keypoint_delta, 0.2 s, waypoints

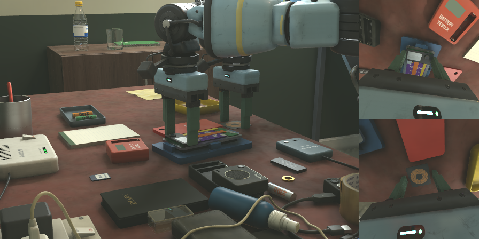R 128 287 1071, 1 100 0, -55 0 84, 65. L 1 259 867, 1 100 0, -56 0 83, 65. Camera 300, 0 26 97, 100 0 0

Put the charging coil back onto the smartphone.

R500502500 L500503500503500496497499504
